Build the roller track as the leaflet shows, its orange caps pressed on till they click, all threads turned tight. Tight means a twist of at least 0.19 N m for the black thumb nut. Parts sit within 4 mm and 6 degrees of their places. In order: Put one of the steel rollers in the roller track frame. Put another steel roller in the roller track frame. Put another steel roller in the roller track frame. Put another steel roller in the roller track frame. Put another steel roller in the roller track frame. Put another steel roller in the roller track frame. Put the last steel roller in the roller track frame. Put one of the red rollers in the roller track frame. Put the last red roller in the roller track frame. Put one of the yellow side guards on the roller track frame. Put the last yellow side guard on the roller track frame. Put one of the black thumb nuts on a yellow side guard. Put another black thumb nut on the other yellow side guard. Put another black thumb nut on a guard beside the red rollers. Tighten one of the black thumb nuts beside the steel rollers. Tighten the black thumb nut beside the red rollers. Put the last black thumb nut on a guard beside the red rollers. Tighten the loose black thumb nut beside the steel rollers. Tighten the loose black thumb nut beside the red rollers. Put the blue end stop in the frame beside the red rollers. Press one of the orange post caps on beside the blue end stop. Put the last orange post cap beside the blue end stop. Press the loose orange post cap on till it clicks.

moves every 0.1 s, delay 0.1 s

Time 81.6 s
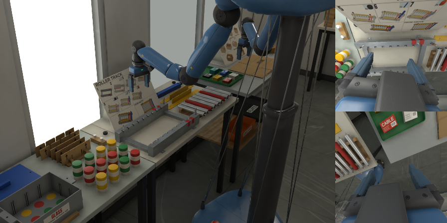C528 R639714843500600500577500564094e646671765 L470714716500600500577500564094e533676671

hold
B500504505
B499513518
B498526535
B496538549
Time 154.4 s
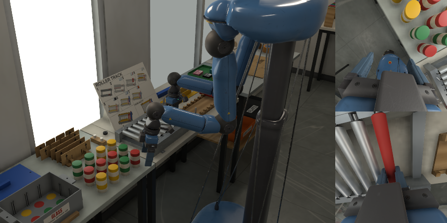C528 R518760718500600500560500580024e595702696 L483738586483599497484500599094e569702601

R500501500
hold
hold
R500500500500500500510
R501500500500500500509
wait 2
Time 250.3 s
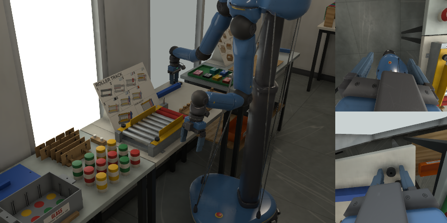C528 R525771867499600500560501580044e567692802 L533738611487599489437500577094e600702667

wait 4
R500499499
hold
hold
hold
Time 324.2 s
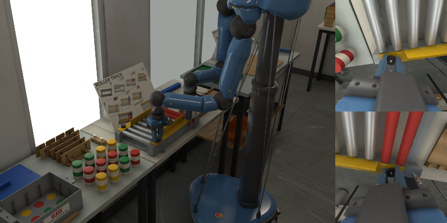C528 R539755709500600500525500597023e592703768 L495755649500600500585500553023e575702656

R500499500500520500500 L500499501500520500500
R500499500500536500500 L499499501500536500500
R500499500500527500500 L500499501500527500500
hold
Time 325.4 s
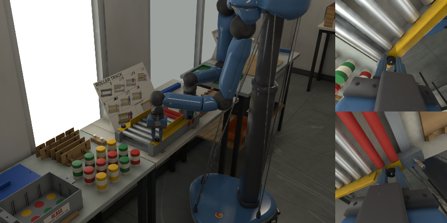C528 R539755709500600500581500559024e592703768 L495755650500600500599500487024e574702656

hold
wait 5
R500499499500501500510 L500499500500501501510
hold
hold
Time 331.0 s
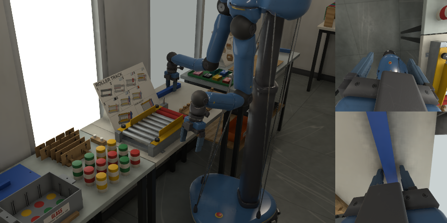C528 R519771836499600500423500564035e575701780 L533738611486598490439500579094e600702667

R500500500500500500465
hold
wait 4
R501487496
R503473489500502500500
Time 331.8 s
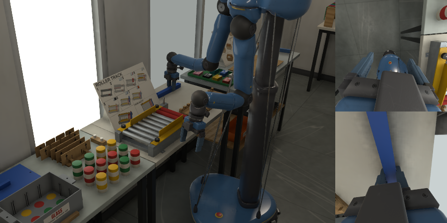C528 R519770836500600500423500564028e576701779 L533738611486598490439500579094e600702667

R505466475500509500500
R507464462500517500500
R508470459500523500500
R507478462499527500500
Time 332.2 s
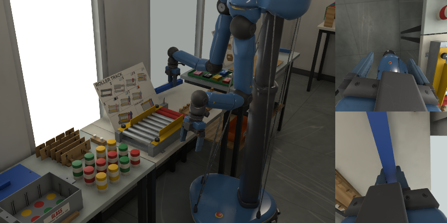C528 R521756824499600501436499577028e584703770 L533738612486598489439500579094e600702667

R506484467498529500500
R505488470499529500500
R505491472499529500500 L500499501
R505493472499529500500
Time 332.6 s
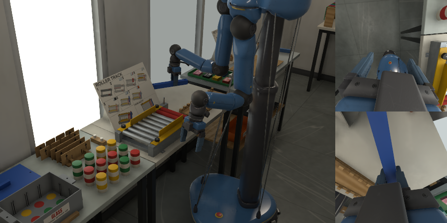C528 R523749809500600501475499597028e591703765 L533738612486598490439500579094e600702667

R505494472499529500500
R505494472500529500500
R506494470500529500500
R507495467499529500500 L500500500
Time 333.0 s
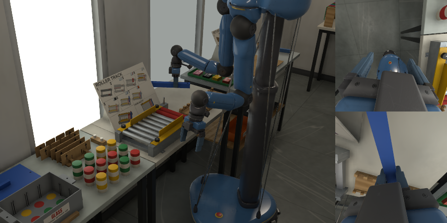C528 R525747796500600501520499598028e597703762 L533738612486598490439500579094e600702667

R507495462499528501500
R508495455499526501500
R510495447499517500500
R511495442499507500500
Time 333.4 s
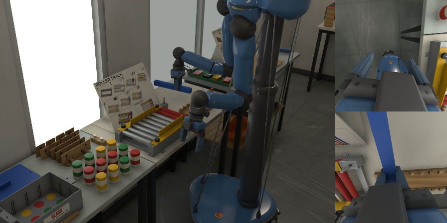C528 R528745778500600501557500582028e606701763 L533738612486598490439500579094e600702667

R511495441500502500500
R510495441
R510494442499500500500
R510495445
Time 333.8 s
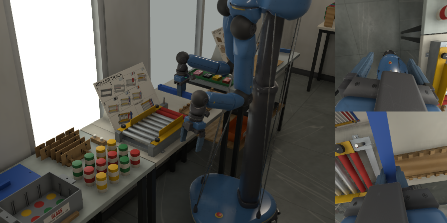C528 R532743752500600501560499580028e607701771 L533738612486598490439500579094e600702667

R508496455
R505497467
R503498482
hold
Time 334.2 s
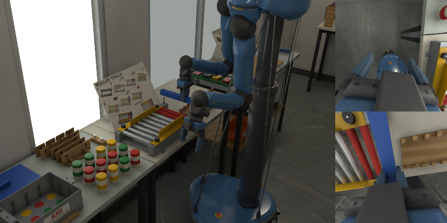C528 R534741734500600501560500580028e602702772 L533738611486598490439500579094e600702667

R500499500
hold
hold
R499502500
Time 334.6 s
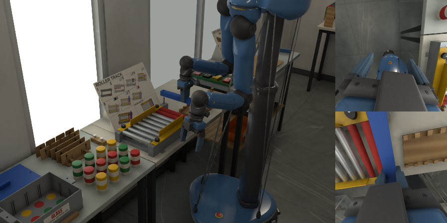C528 R535741734500600500560500580028e602702772 L533738612486598490439500579094e600702667

R499505500
R499505501
R500504501
R500502500
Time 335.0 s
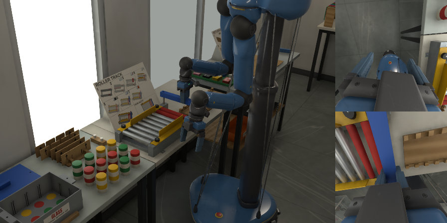C528 R534743734500600500560500580028e602702772 L533738612486598490439500579094e600702667

R500501500
hold
hold
hold
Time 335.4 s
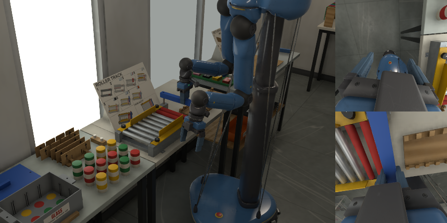C528 R534744734500600500560500580028e602702772 L533738612486598490439500579094e600702667

R501500500
R501501500
R500502500
R500503500
R500504500
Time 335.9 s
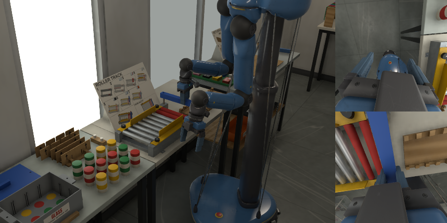C528 R534745734500600500560500580028e603702773 L533738612486598490439500579094e600702667

R500505500
R499505500
R499505500
R500505500
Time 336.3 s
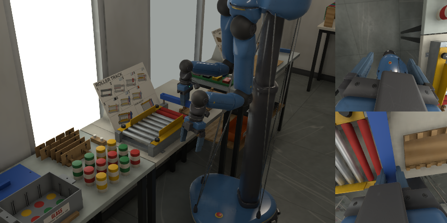C528 R534747734500600500560500580028e603702773 L533738612486598490439500579094e600702667

R500504500
R500504500
R500504500
R500505500
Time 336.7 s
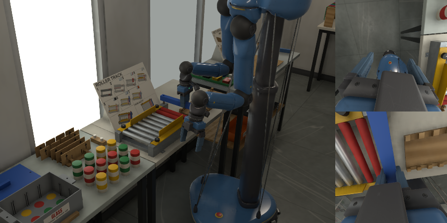C528 R534750734500600500560500580028e603702773 L533738612486598490439500579094e600702667

R500505501
R500504501
R499504500
R499505500
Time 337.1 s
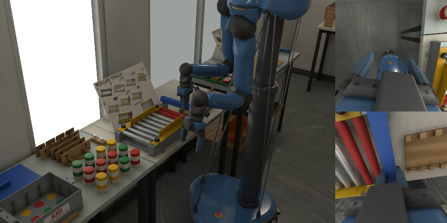C528 R535752734500600500560500580028e603701773 L533738611486598490439500579094e600702667

R499505500
R500505501
R500504500
R499504500
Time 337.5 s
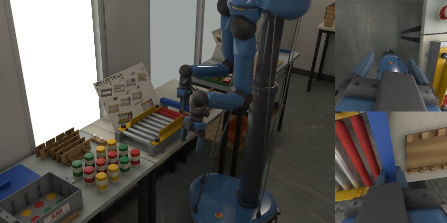C528 R535754734500600500560500580028e604701773 L533738612486598490439500579094e600702667

R499504500
R499503501
R500502501
hold
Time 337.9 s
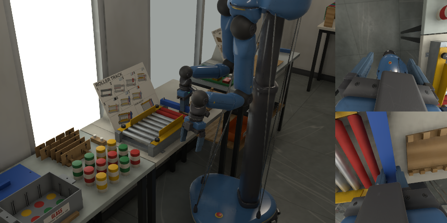C528 R534756734499600500560500580028e604701773 L533738611486598490439500579094e600702667

hold
R499499500
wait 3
R500499500
hold
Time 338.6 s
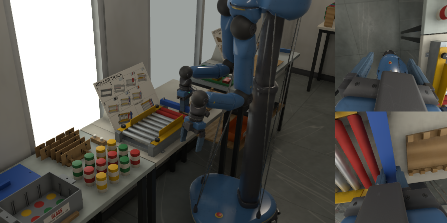C528 R534756734500600500560500580028e604701773 L533738612486598490439500579094e600702667

hold
hold
R500500500500500500512
hold
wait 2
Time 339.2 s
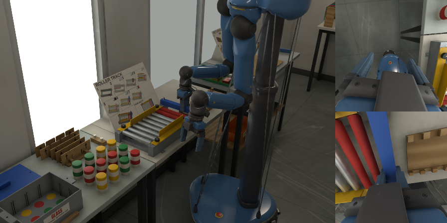C528 R534756734500600500560500580037e604701773 L533738612486598490439500579094e600702667

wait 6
R500500501
hold
hold
R500498500
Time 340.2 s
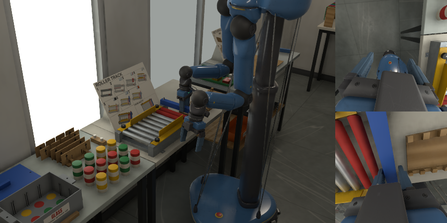C528 R534756734500600500560500580040e604701773 L533738612486598490439500579094e600702667

R500487501
R498475503500498500500
R492474512500492501500
R485479523501484501500
